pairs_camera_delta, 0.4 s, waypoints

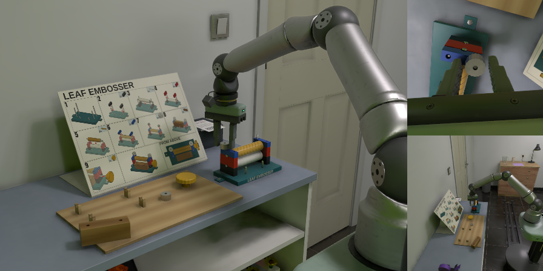R 62 22 1421, 0 95 32, -86 -16 48, 36. Base. Camera 576, 0 -95 -32

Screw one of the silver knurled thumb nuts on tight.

position x=+0 y=+1 z=+0 rotation rx=+0.2 ry=-22.4 rz=-7.5
